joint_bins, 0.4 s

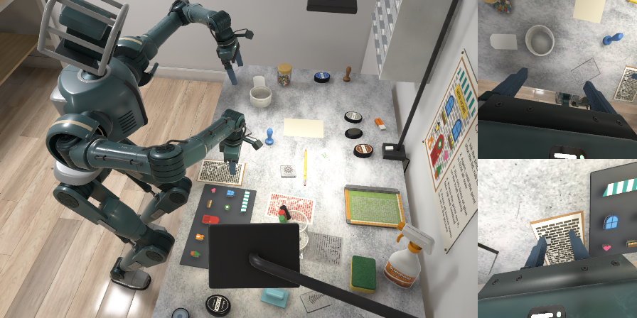R joints 103 15 -109 90 103 -75 -111, 461 -27 37, -1 0 -100, 3 -100 0, 44. L joints 108 72 -86 119 -86 96 47, 414 312 183, 27 0 -96, 0 -100 0, 110. Torso joints 264. Base. Camera 662 -948 1086, -13 67 -73, 98 18 -2

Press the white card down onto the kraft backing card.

121 125 120 121 125 137 124 102 128 128 128 128 128 128 128 255 128 128 128 128
